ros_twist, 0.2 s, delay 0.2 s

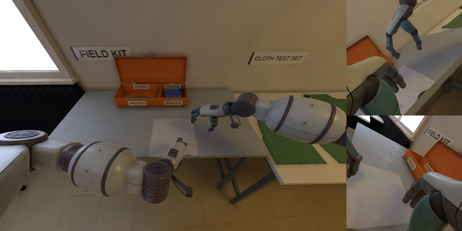R 652 -159 918, 10 12 -99, 52 84 16, 80, tips 21 8 153, 30 108 154, 6 109 155. L 476 -29 882, 28 -10 -95, -90 31 -30, 78, tips 21 -9 153, 29 -107 155, 6 -107 155. Base. Head 0 45. Camera 196 0 1447, 71 0 -71, 0 -100 0

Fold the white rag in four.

right_twist: {linear: {x: -0.113, y: 0.038, z: -0.004}, angular: {x: 0.34, y: -0.27, z: -0.37}}
right_gripper: {position: 0.080}
right_thumb: {thumb_x: 0.000, thumb_y: 0.000, thumb_z: 0.000}
right_index: {index_x: 0.000, index_y: 0.000, index_z: 0.000}
right_middle: {middle_x: 0.000, middle_y: 0.000, middle_z: 0.000}
left_twist: {linear: {x: -0.001, y: 0.085, z: -0.010}, angular: {x: -0.19, y: -0.38, z: -0.07}}
left_gripper: {position: 0.080}
left_thumb: {thumb_x: -0.001, thumb_y: 0.005, thumb_z: 0.000}
left_index: {index_x: 0.000, index_y: 0.000, index_z: 0.000}
left_middle: {middle_x: 0.000, middle_y: -0.006, middle_z: 0.000}
cmd_vel: {linear: {x: 0.000, y: 0.000}, angular: {z: 0.00}}
head: {pan: 0.00, tilt: 0.00}
